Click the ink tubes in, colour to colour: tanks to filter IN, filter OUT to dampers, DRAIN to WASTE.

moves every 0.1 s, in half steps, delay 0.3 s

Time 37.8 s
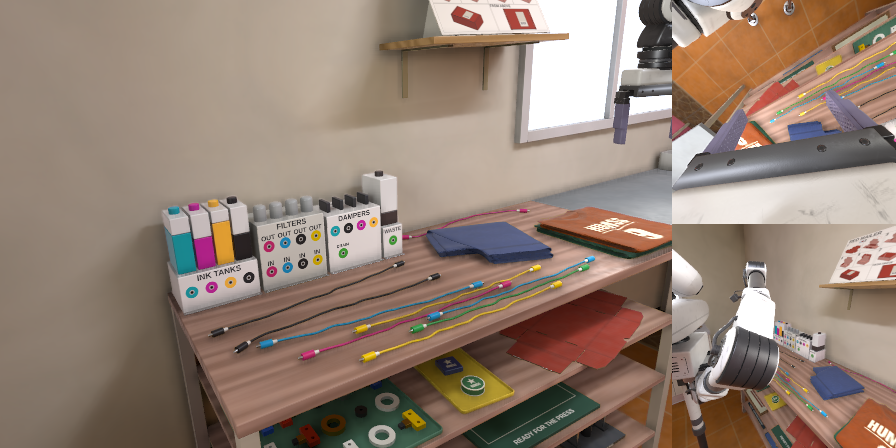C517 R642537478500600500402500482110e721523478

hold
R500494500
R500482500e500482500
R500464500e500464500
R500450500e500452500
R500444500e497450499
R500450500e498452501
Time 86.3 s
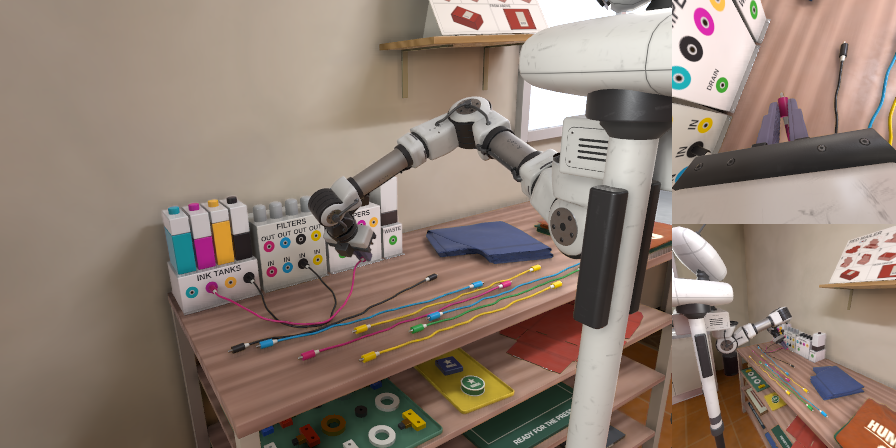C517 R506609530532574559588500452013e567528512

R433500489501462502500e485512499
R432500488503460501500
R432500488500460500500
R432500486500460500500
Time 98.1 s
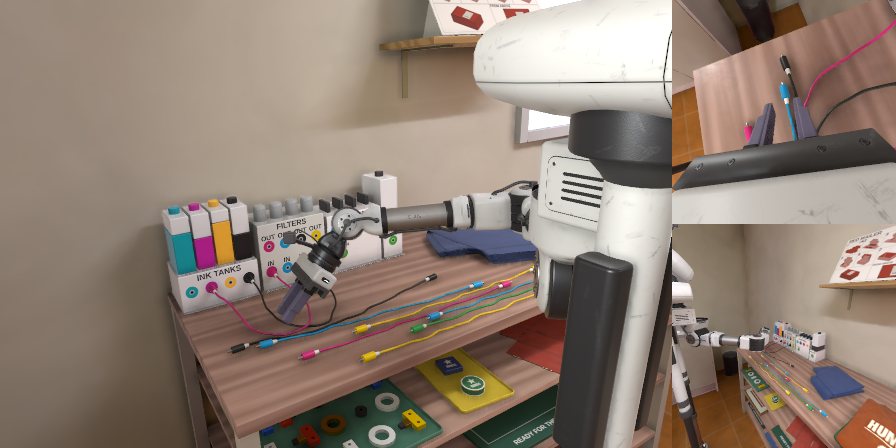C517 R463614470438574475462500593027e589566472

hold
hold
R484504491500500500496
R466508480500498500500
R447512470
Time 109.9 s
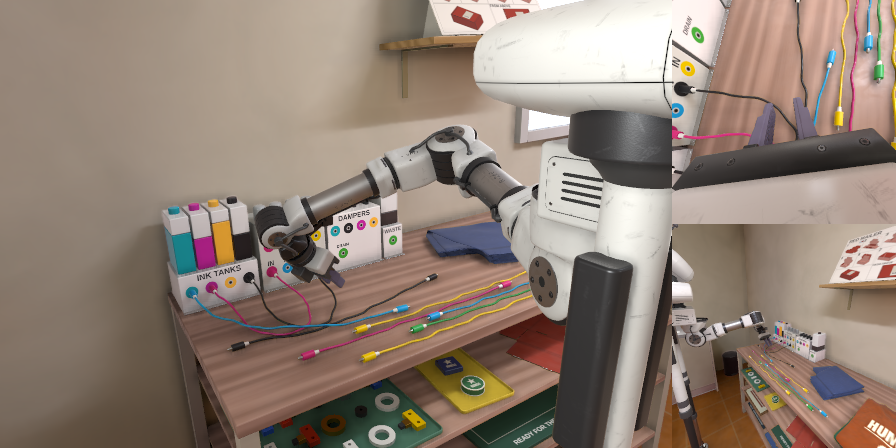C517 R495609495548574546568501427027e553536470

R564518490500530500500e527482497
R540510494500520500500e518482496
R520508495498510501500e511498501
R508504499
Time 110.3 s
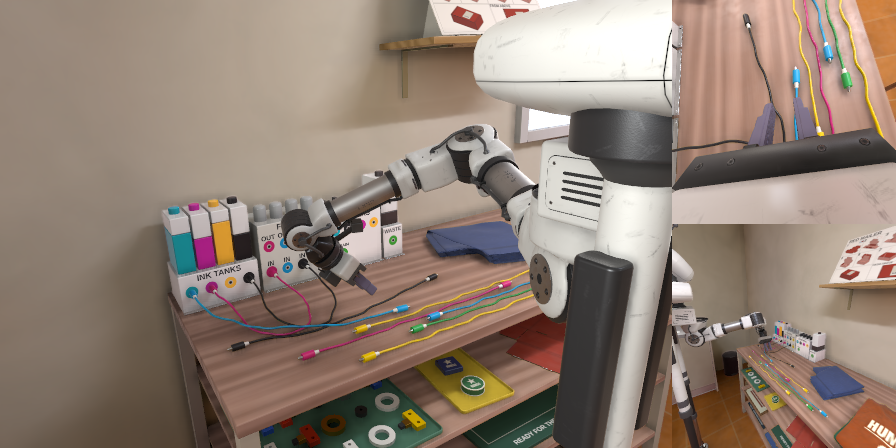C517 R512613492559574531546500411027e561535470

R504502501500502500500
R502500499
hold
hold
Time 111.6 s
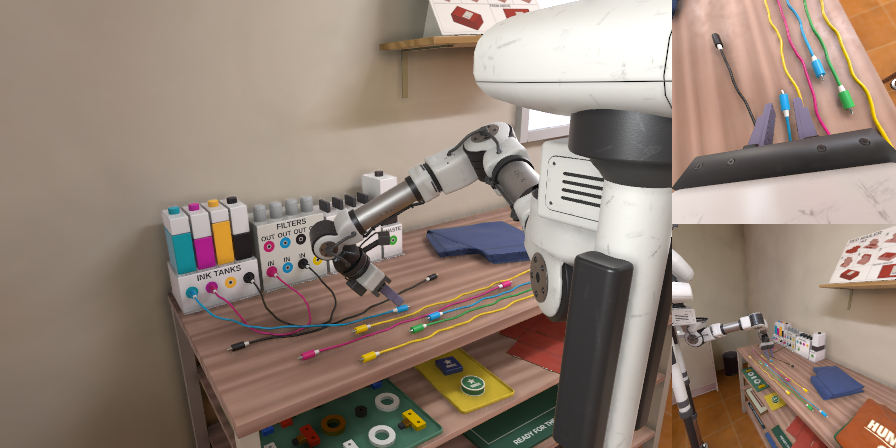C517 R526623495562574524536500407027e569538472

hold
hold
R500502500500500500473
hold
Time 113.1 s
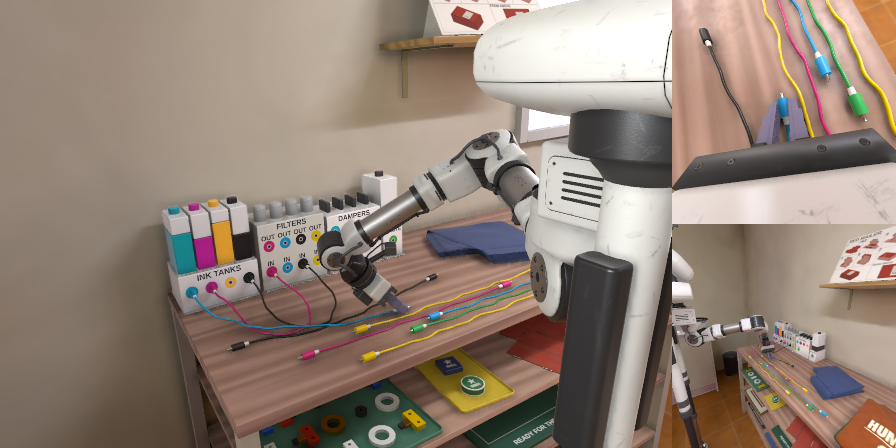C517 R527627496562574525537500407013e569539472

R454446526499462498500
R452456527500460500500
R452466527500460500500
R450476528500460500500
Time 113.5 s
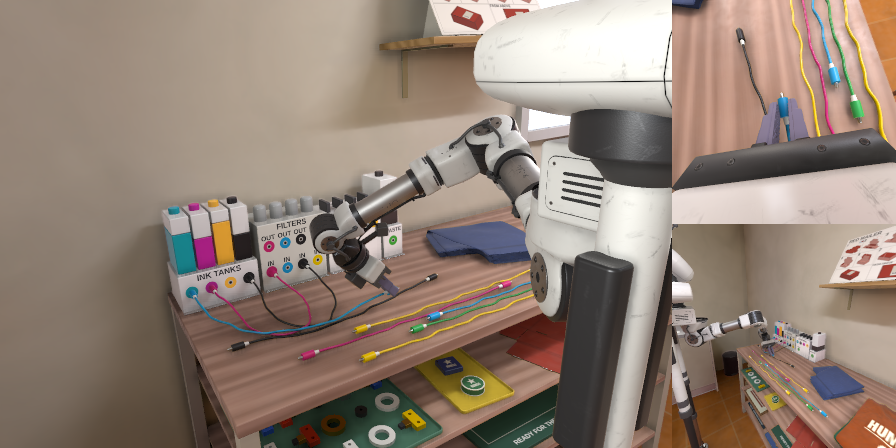C517 R520615500556574537556500417013e568532470

R450486528500460500500e506512504
R450492528500460500500e511524509
R452498527501460502500
R450498526501460502500
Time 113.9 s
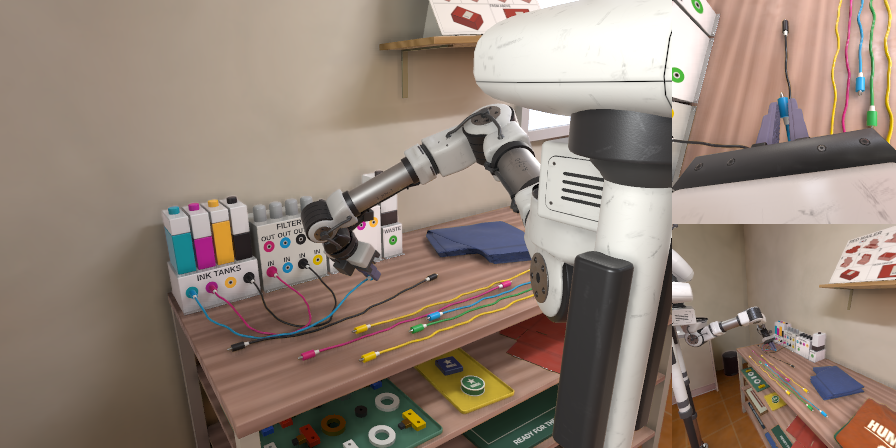C517 R510609506543574551577499436013e566529469

R449498524500460500500e503510503
R449500524500460500500e513526508
R451502523500460500500e513526508
R449502524500460500500
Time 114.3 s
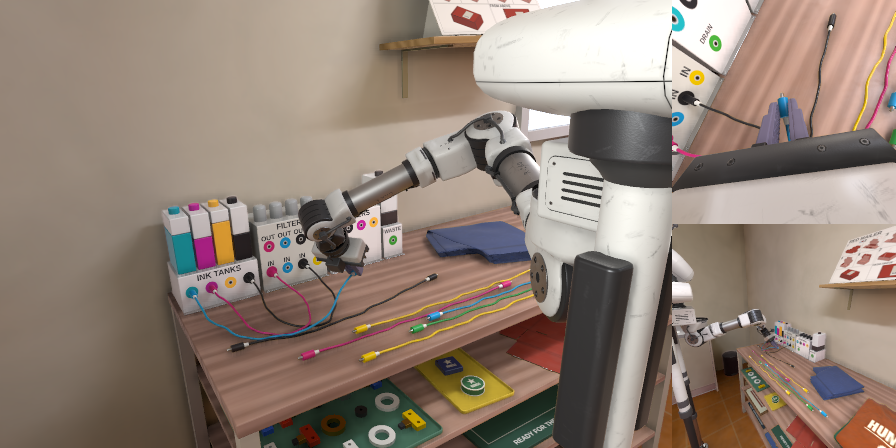C517 R499609511527574561592500460013e567532470

R448500522500460500500
R448500522501460502500
R451500523501460502500
R450502521500460500500
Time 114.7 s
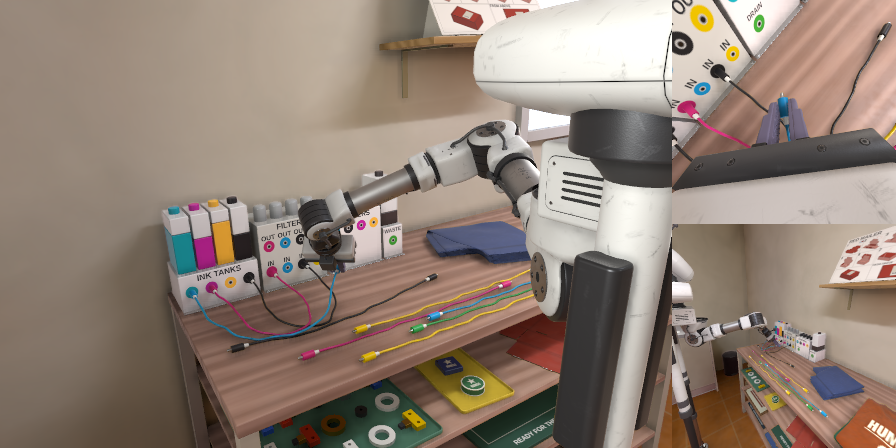C517 R489609516509574566599499487013e569536471

R450504521500460500500
R448506520500460500500
R450508521500460500500
R450512521498460501500
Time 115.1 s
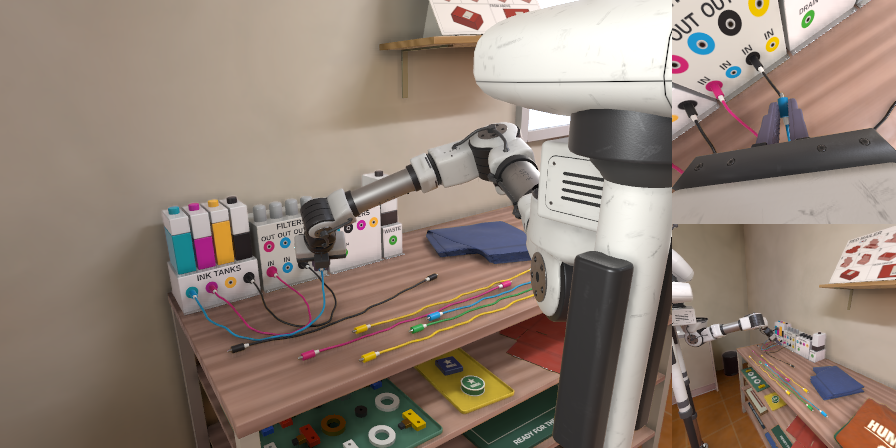C517 R479609520490574566599499516013e570537471

R452518527499466503500
R455526535501474502500
R463530538500484500500
R473526537
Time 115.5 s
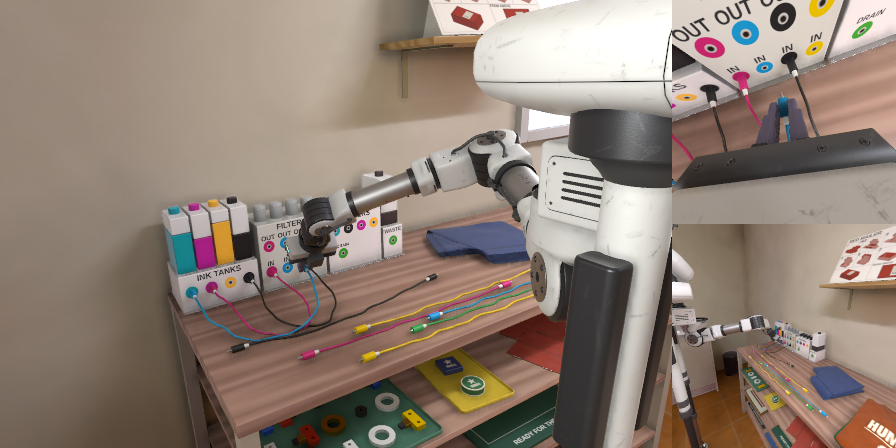C517 R468611525472574561591500541013e569541472

R484514527
R492504513
R496500508
hold
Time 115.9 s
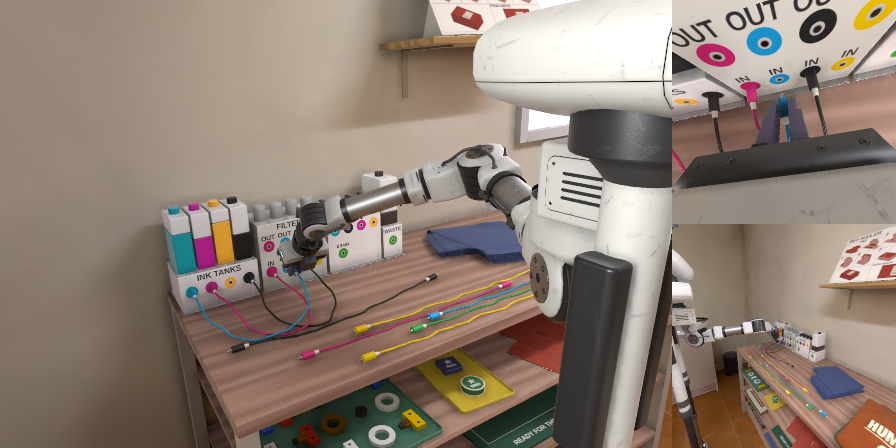C517 R462616532468574559588500548013e564547473

R499500503
hold
hold
hold
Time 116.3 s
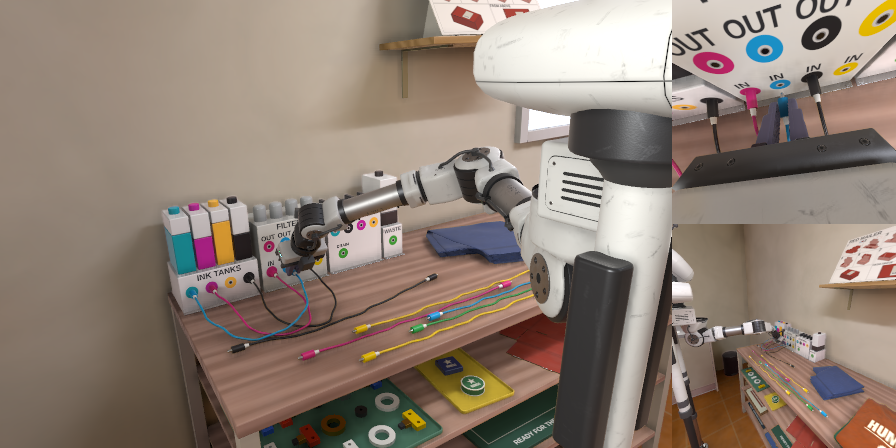C517 R462616533468574559588500548013e563547473

R498498505500498500500
R495498510497496499500e493494498
R494498513
R495500510
R495502510
R495502510
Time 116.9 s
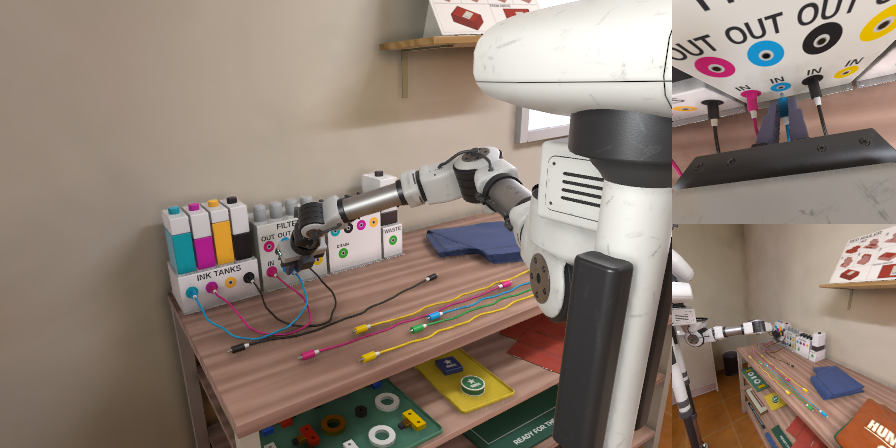C517 R461616535467575558587500549013e562547473

R494500513
R491500518
R489502523
R488502525
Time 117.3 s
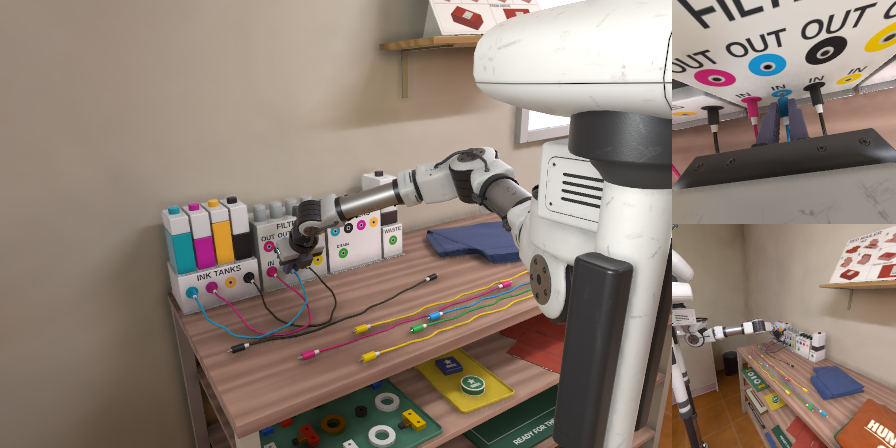C517 R460616536468575557587500549013e561548473

R485502529
R485504529505498502500
hold
R488502525
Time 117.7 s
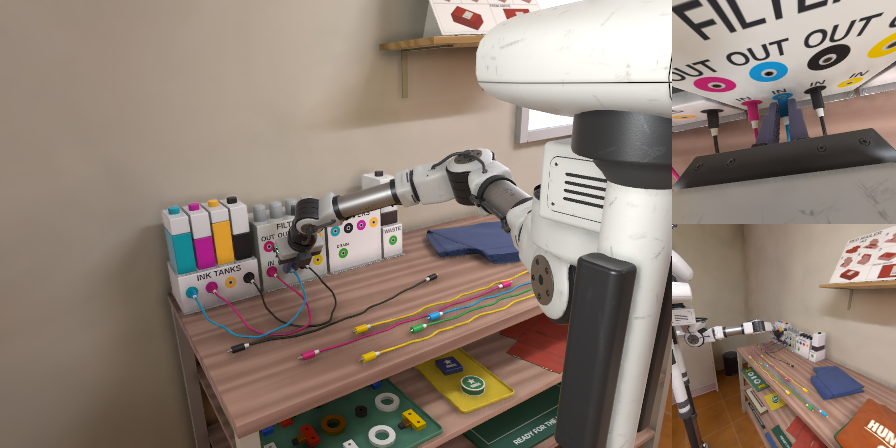C517 R459616538468576556587500549013e559549473

R491502518
R497500510
R501500502
R502498495
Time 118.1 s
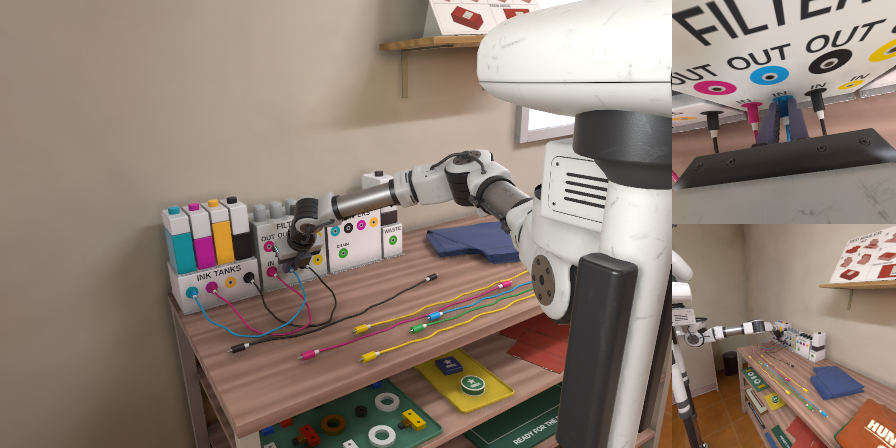C517 R459616538469577556587500549013e559549473

R504498494
hold
hold
R504498494500502500514
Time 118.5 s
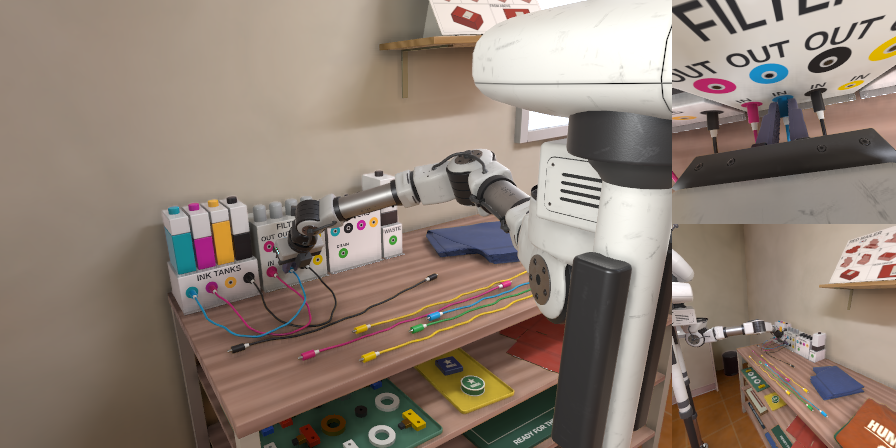C517 R459617538467575558587500550013e560548473

hold
hold
hold
hold
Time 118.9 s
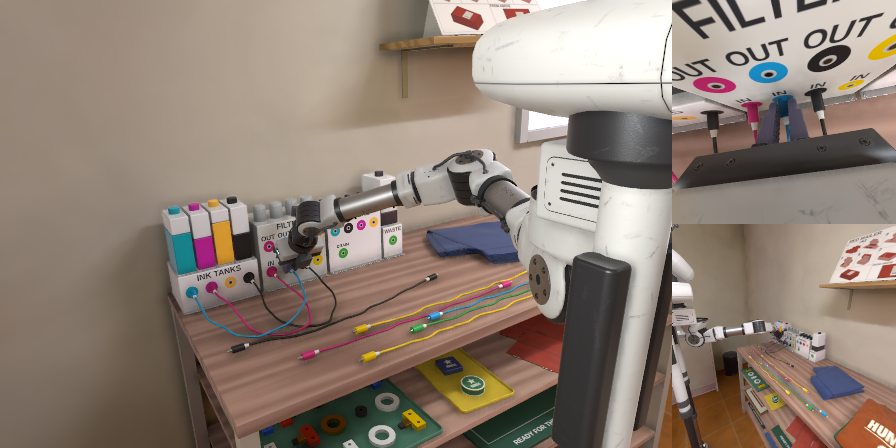C517 R459617538467574558587500549013e561548473

hold
R499498498
R505482490
R512462479500498500500
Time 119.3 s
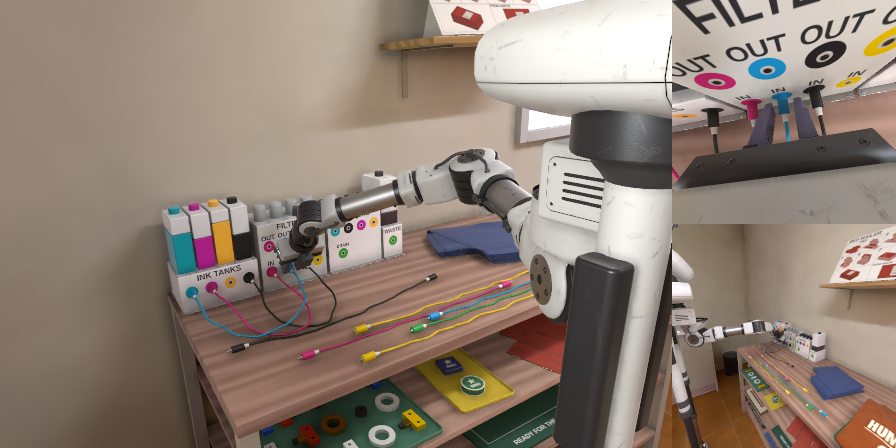C517 R460616537467575558587500549027e561548473

R526454466500488500500
R535460454500476500500
R542476451500466500500
R541492452498460501500
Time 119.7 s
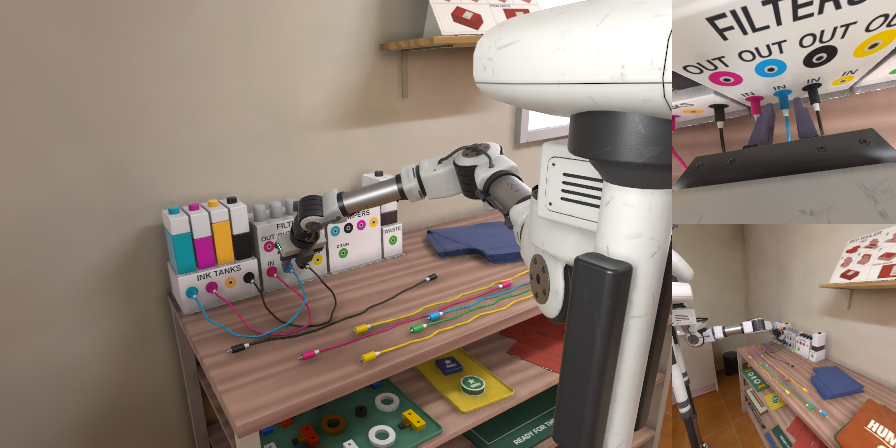C517 R462610533465575557585500552027e566543473

R541502452497458499500e576482486
R541504452498458501500
R541502454500458500500
R543502453500458500500
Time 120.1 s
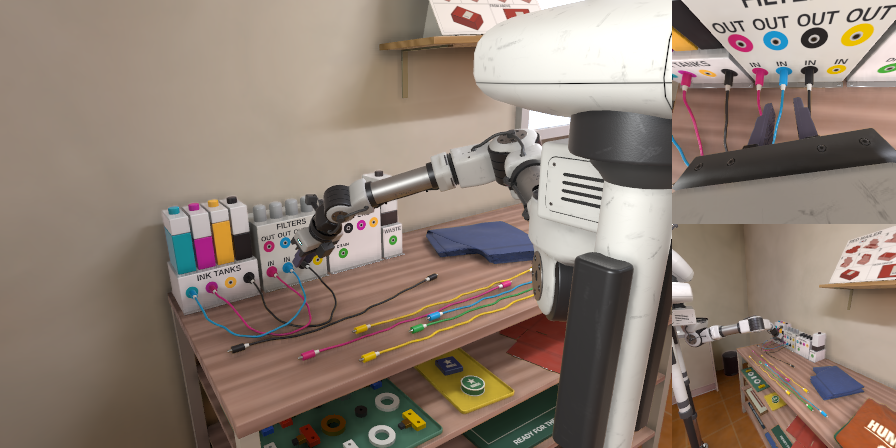C517 R471607523452575546569500572027e582539471

R542500451500458500500
R542500451498458501500
R542502451498458501500
R545502453498458501500
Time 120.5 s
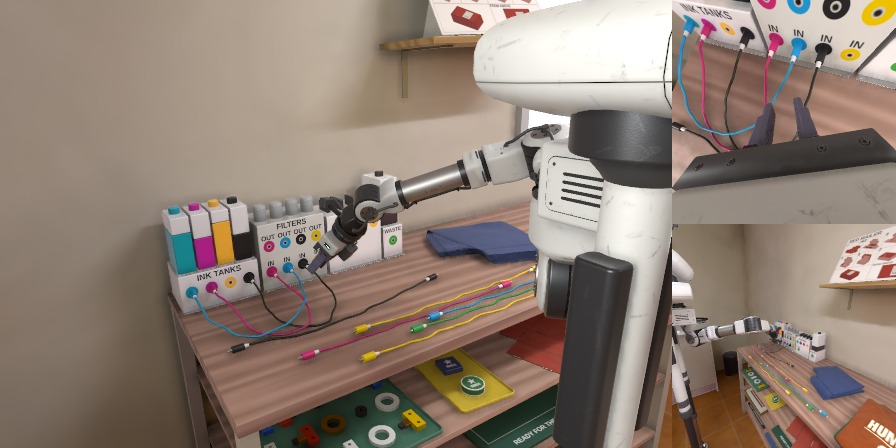C517 R480608513441575531546499589027e596538467

R544500451500458500500
R545500453500456500500
R544502451500456500500
R546506450500458500500
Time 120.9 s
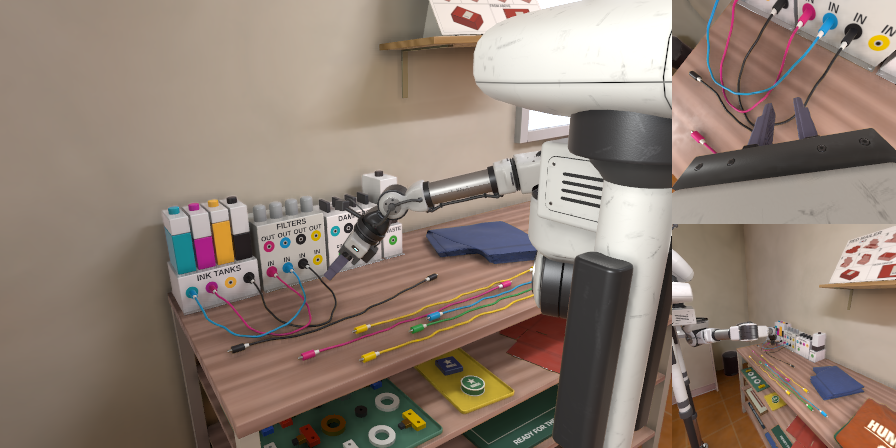C517 R489608504434574513519500598027e610546463

R546510450500458500500
R547514452500458500500
R548516454500458500500
R548520454499458498500
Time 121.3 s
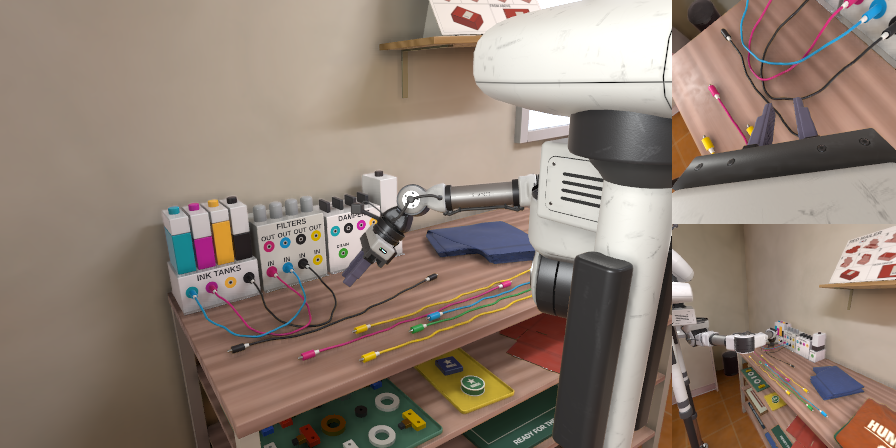C517 R498609493433574493489500599027e619557459

R544522455497462499500
R538522463498468501500
R526516476500478500500
R512508487500488500500
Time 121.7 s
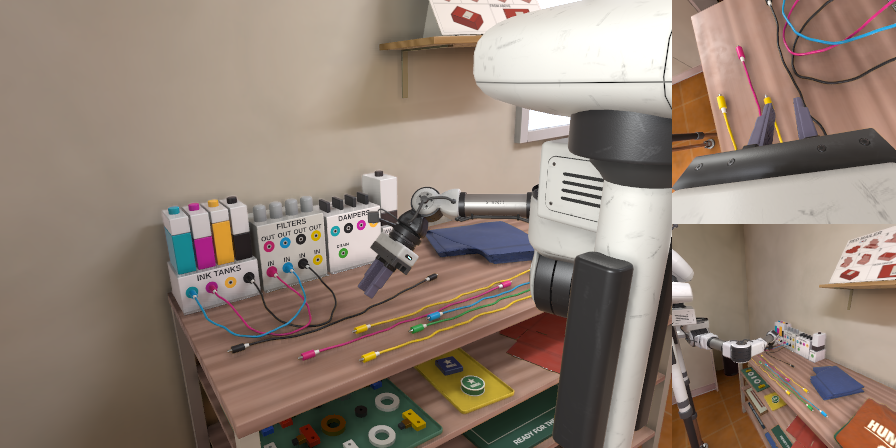C517 R508612484438574474461500592027e623565456

R504504494
R504502499499498498500
hold
R500500500
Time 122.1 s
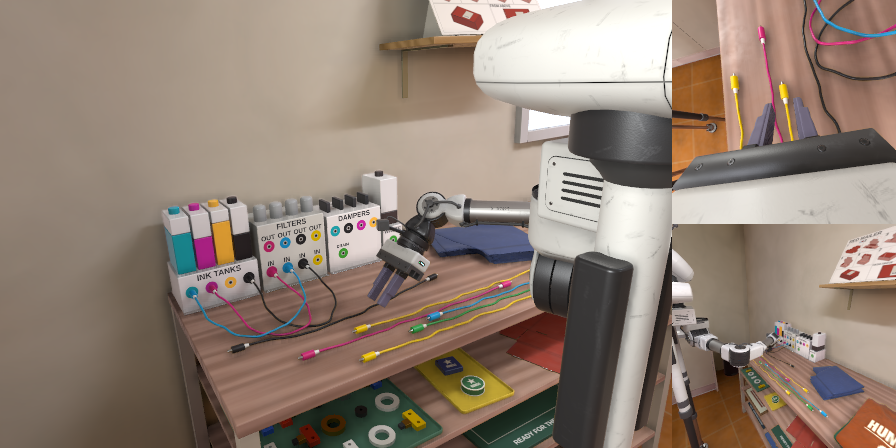C517 R511614481441574468452500588027e624568454

hold
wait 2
R487510494500500500496
R475524488
R462536481
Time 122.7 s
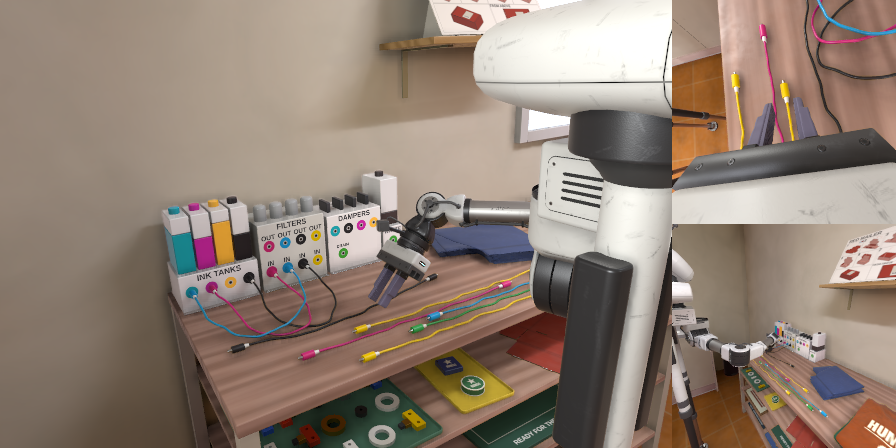C517 R512615481442575468451500587027e624567455

R457542481500502500500
R467540484
R479536488
R490526495
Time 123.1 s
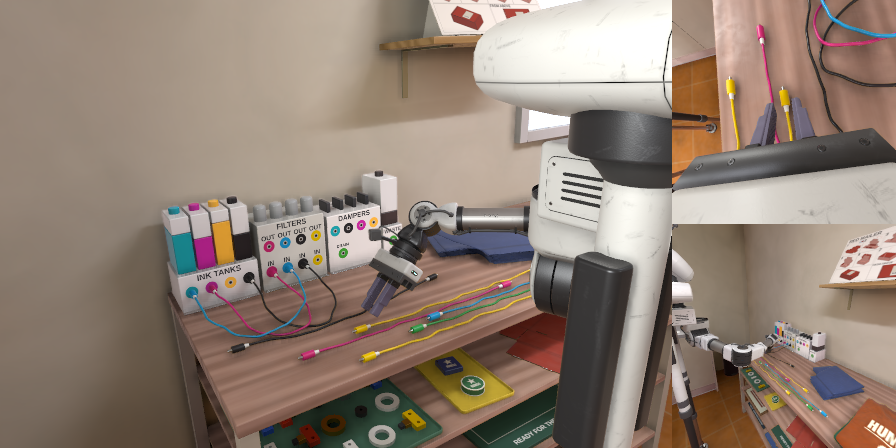C517 R505621478442575468452500588023e620570457

R495518498
hold
hold
R500500500
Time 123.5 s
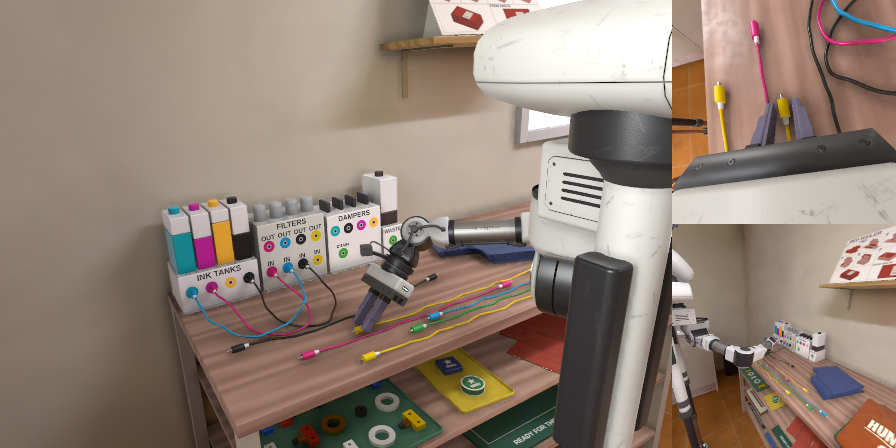C517 R502627476441574468452500588023e618573458

R500500500501500502477
hold
R500500500500500500500
hold
hold
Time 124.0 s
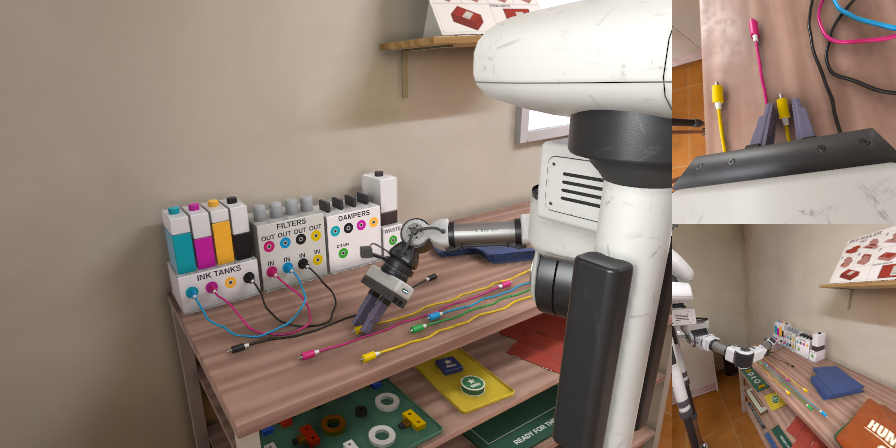C517 R502627476441574468452500588023e619574458

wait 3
R491480503500506500500
R480460509500512500500
R461442516500522500500
R448438522500532500500
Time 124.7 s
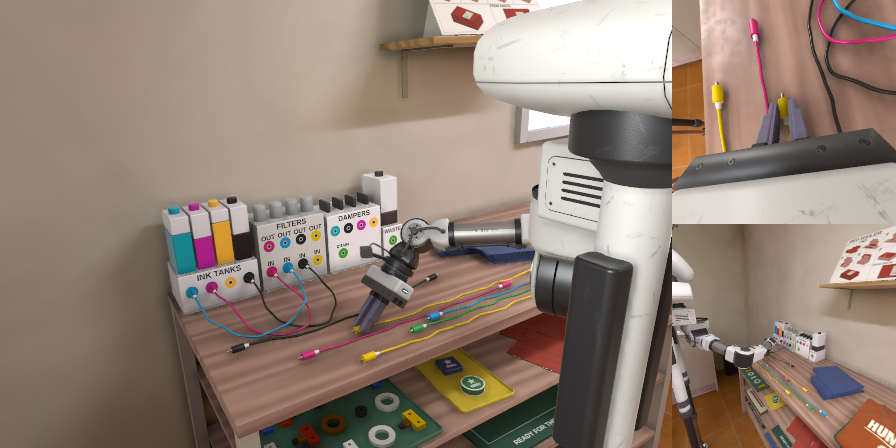C517 R502627476441574468452500588013e618573458

R439444525500538500500
R436454529501540502500
R434468529501540502500
R436478529500540500500
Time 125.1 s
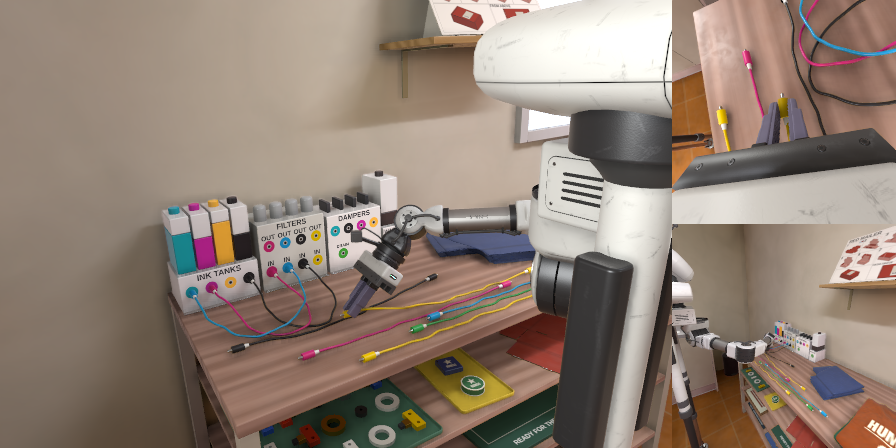C517 R493616480437574479469500595013e614563462

R436488529502542499500
R436494531502542499500
R438498530500542500500
R438498530500542500500
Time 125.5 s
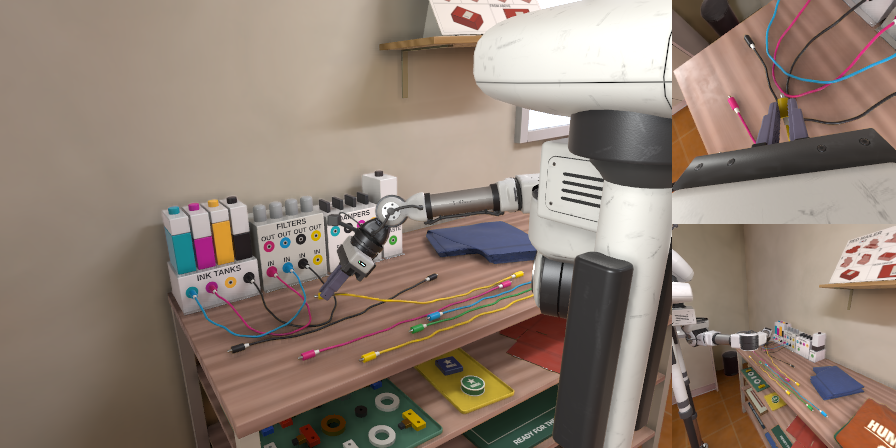C517 R480609485433574497496500600013e604550466

R438498528501542502500
R438498528501542502500
R438500530500542500500
R440500529500542500500
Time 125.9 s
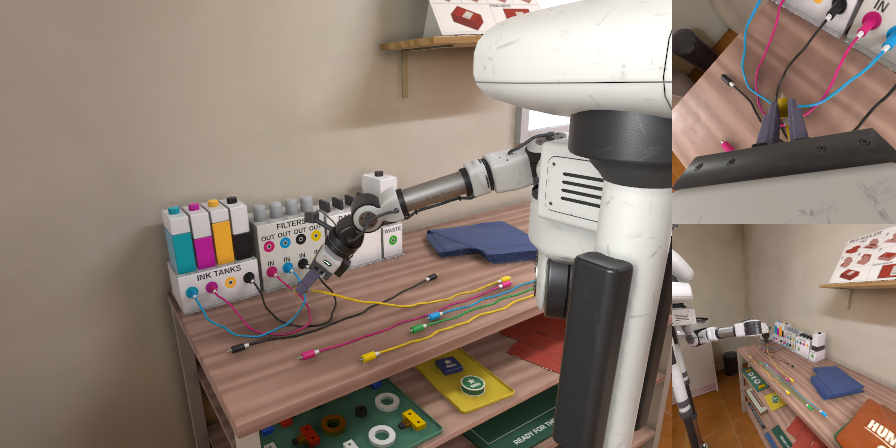C517 R467609491435574516524500597013e589539469

R440500529500542500500
R442500527501542502500
R442502527502540499500
R442504527502540499500
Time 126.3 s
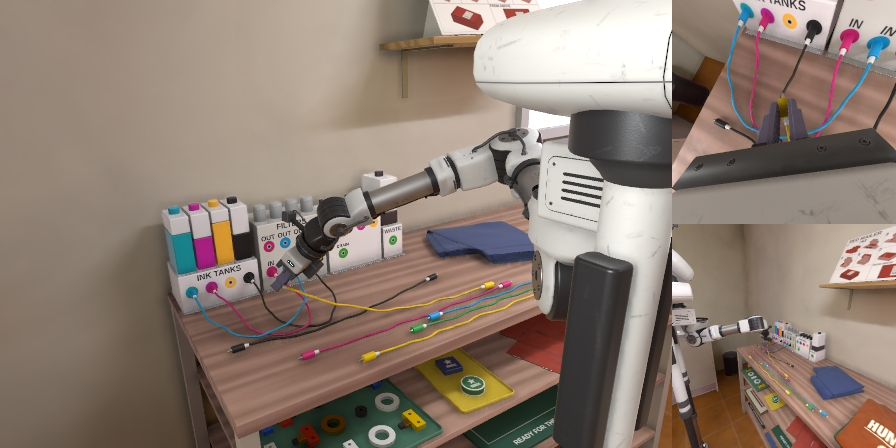C517 R454609497442574534551500586013e573541472

R441508525500540500500
R443512526500540500500
R445518532500536500500
R450526539500528500500
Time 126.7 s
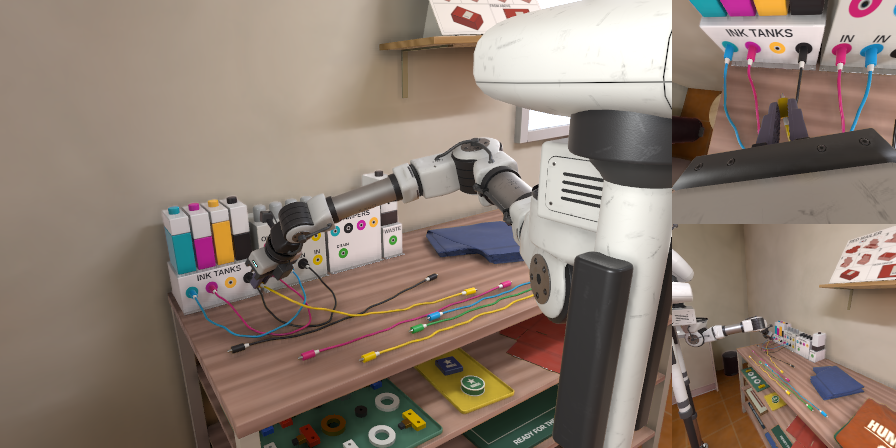C517 R442609502454574549573500568013e554545472

R461528541
R475526538502504499500
R487514530
R491506518
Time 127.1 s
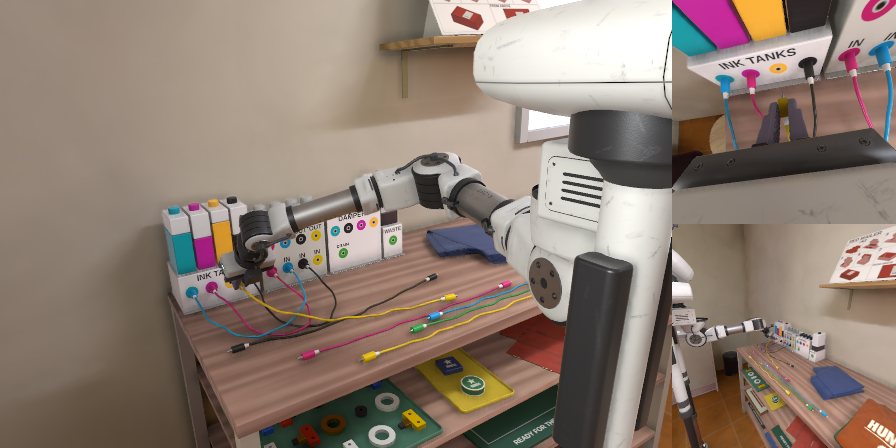C517 R431613509467575558587500550013e538551468

hold
R497500503
hold
hold
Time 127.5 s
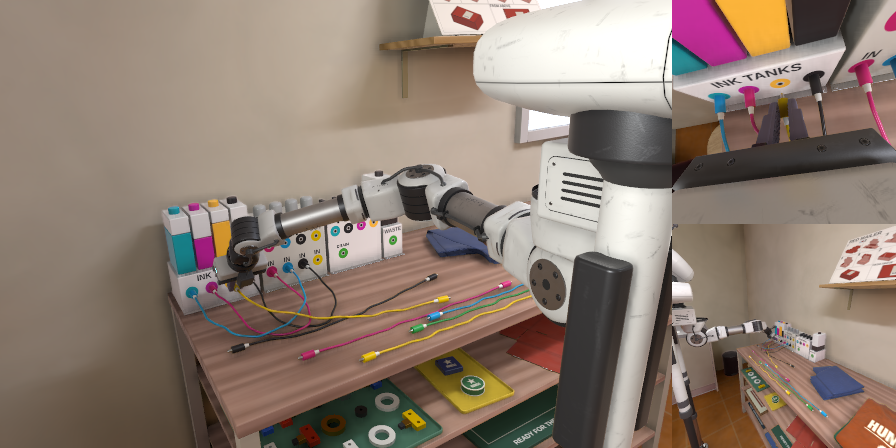C517 R428616514467574558587500550013e535553468

hold
R498500505498500501500
R495500510
R494500513
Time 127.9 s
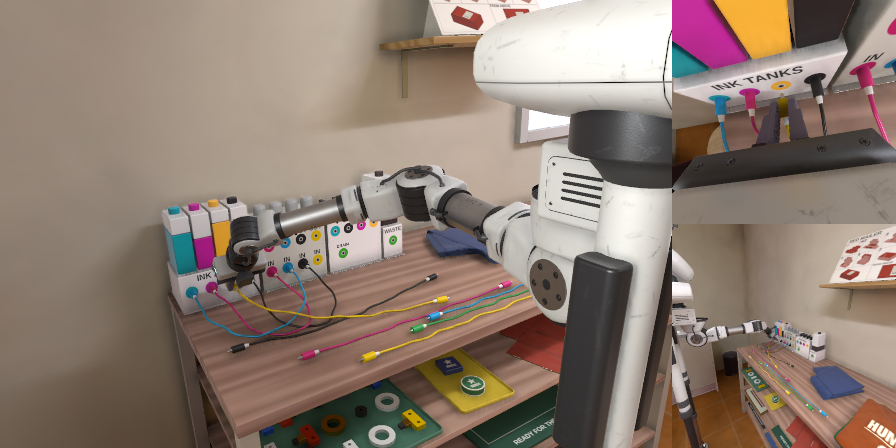C517 R428616515467574558587500550013e535553468

R493500511
R495500510
R495500510
R494500513
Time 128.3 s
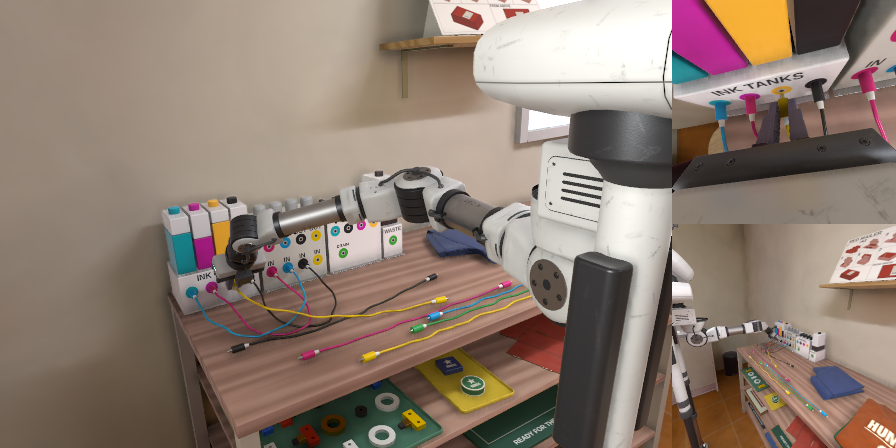C517 R427616517467574558587500550013e534554467

R491500518
R488500521
R486502526
R485502524503500501500
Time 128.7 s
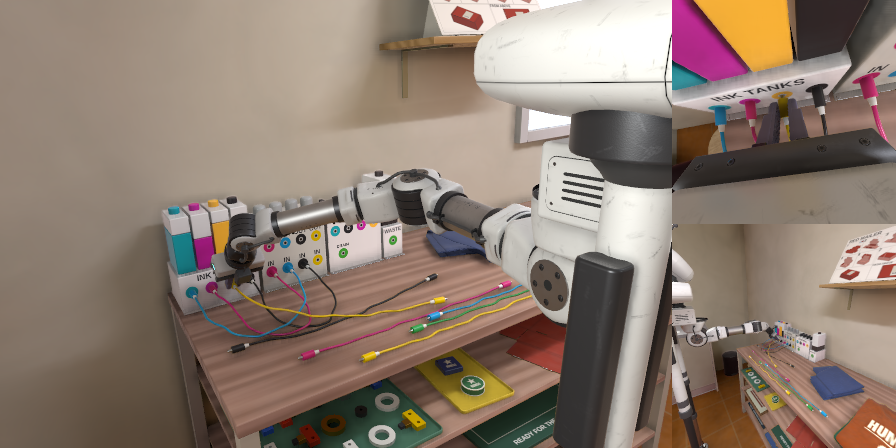C517 R426616518467575557587500550013e532555466

R486502526
hold
hold
R491502518
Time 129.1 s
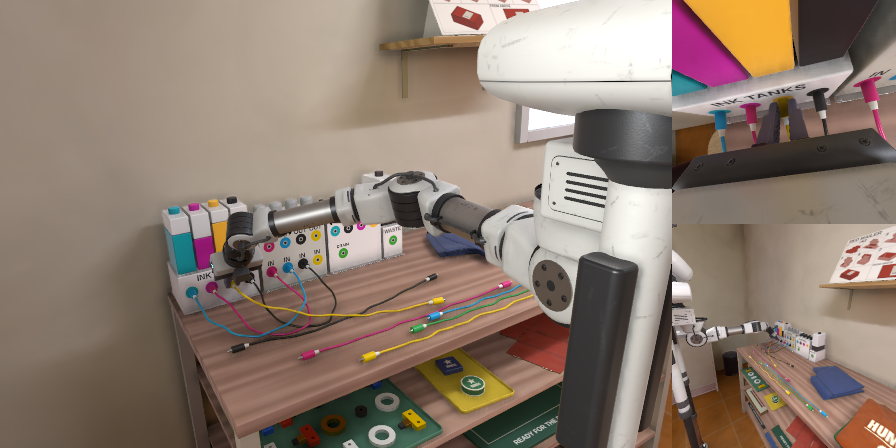C517 R426616519469576557587499549013e530556466

R495500510
R499500503
R502500495e510490503
R502498495
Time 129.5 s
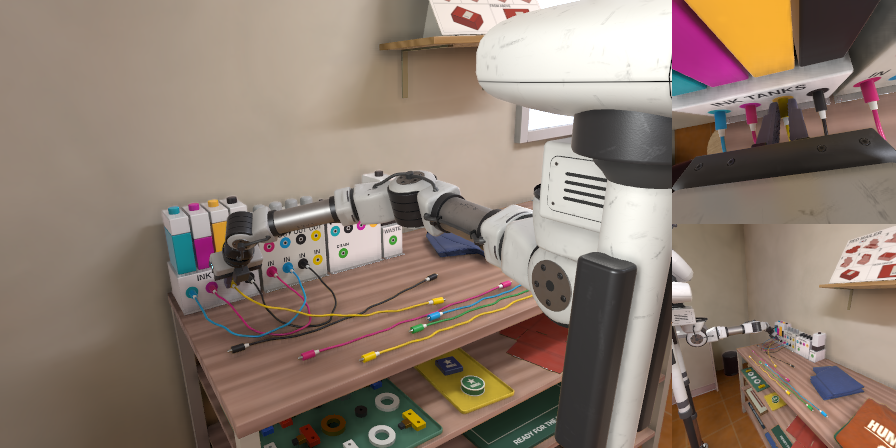C517 R426616519468576557587500549013e531555466

R502498495
hold
hold
R502498495500500500514
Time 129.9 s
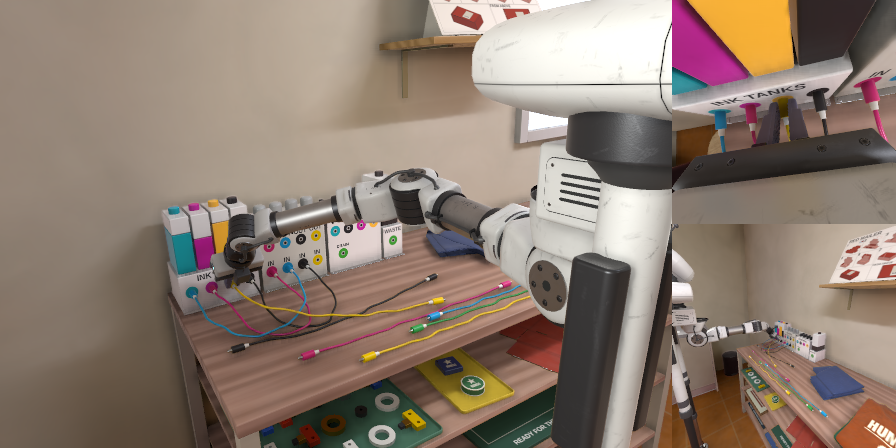C517 R426616519467574558587500550013e532554467

hold
hold
hold
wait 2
R502492495
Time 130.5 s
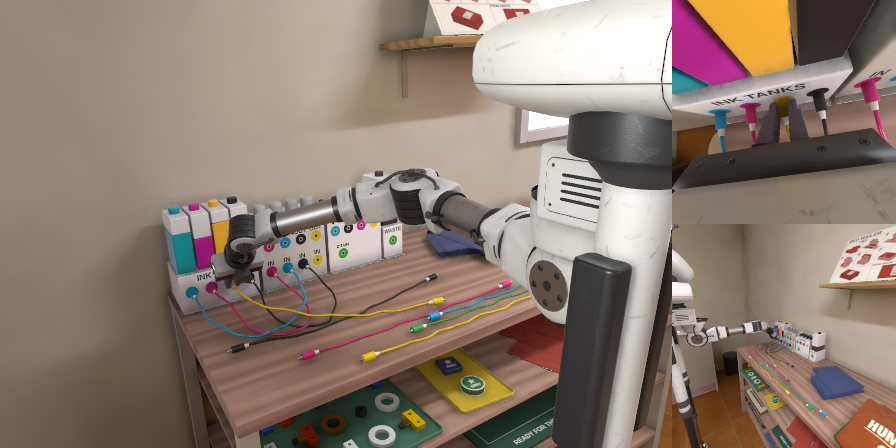C517 R426616519466574558587500550025e532554467

R507472485
R526458476500506500500
R548454475500516500500
R569466480500528500500
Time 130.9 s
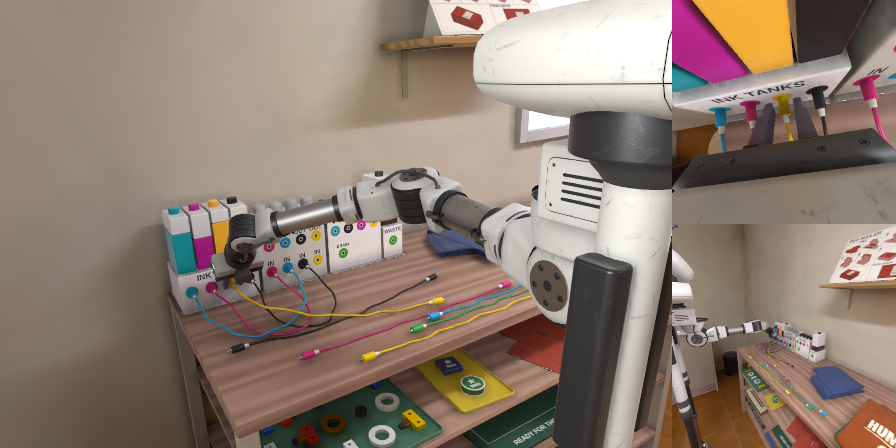C517 R426615518467574558587500550027e533552467

R580484485500536500500
R585498489500540500500
R587504493500540500500
R587502495500540500500
